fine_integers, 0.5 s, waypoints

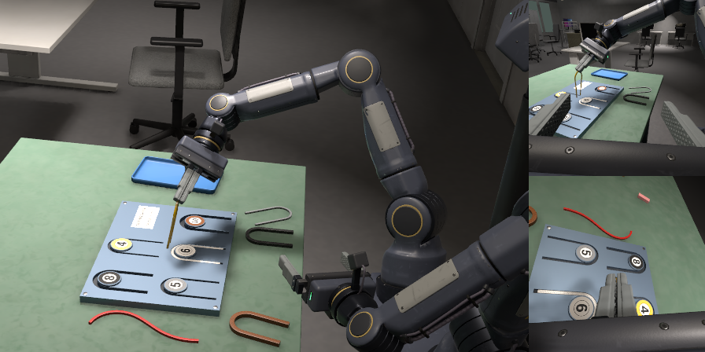R 568 -262 155, 44 69 -57, 87 -18 45, 1. L 349 69 217, 21 -98 -7, -97 -20 -10, 110. Camera 659 1161 989, -16 -86 -48, -99 14 8
56760,-26220,15499,-18354,-18792,-13383,93,34906,6948,21709,13792,-12330,13937,11000

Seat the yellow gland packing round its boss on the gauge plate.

57497,-26382,15248,-18350,-18793,-13384,0,34899,6963,21709,13784,-12333,13947,11000
